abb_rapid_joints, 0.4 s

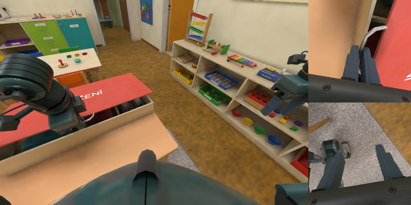R joints 98 90 -79 122 -80 106 -146, 321 -400 180, 1 1 -100, -3 -100 -1, 51. L joints 132 58 -122 141 -87 80 14, 333 227 143, 23 11 -97, 87 43 25, 6. Torso joints 260. Base. Head -3 45. Camera 110 -4 450, 71 -4 -71, -5 -100 0
T_ROB_R: MoveAbsJ [98.1,90.5,-79.1,121.5,-79.8,105.7,-145.6], vmax, fine, tool0;
T_ROB_R: g_MoveTo 51.4;
T_ROB_L: MoveAbsJ [132.0,58.0,-122.4,140.9,-87.5,79.8,13.7], vmax, fine, tool0;
T_ROB_L: g_MoveTo 5.9;
Set_torso [260.0];
Set_base [0.0,0.0,0.0];
Set_head [-2.9,45.1];

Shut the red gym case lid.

T_ROB_L: MoveAbsJ [130.9,58.0,-122.9,141.1,-88.6,79.2,14.2], vmax, fine, tool0;
T_ROB_L: g_MoveTo 5.4;
Set_head [-2.8,45.1];
